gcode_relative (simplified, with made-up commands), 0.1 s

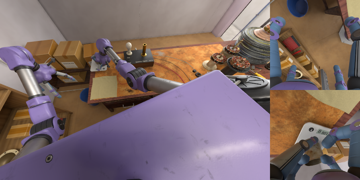R 794 0 71, 28 27 -92, 55 74 38, 15, tips 0 0 179, 34 0 132, 0 35 132, -34 0 132. L 648 351 166, 0 0 -100, 0 -100 0, 195, tips 0 110 179, 110 0 179, 0 -110 179, -110 0 179. Camera 78 -27 750, 42 -20 -88, -42 -91 0

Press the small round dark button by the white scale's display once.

T1 G91 G1 X0.5 Y-0.1 Z-2.0 A0.0 B0.0 C0.0 S14.2
